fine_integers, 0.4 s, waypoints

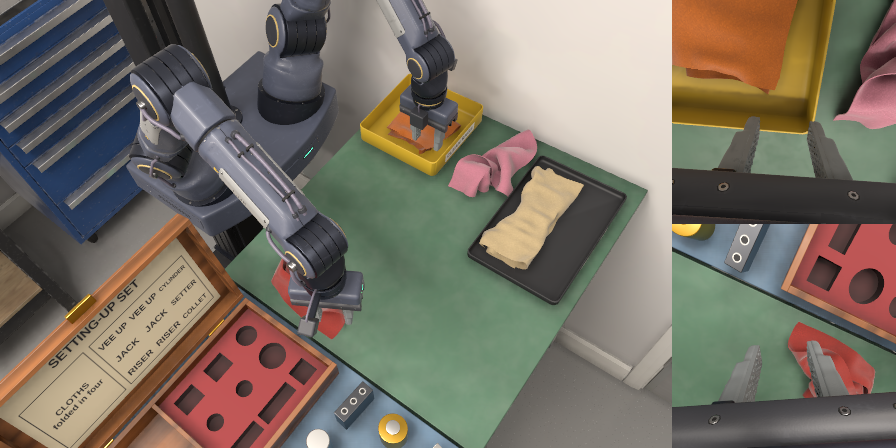R 538 -271 162, 0 0 -100, -87 -50 0, 42. L 419 191 92, -1 0 -100, 100 0 -1, 44. Camera 889 -548 1091, -41 38 -83, 78 62 -10
53835,-27123,16182,27218,-15687,10,4195,41854,19073,9227,-22112,-22222,38,4419

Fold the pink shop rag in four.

53798,-27125,16200,27220,-15688,3,4195,48149,18003,7700,-22115,-22232,27,4418
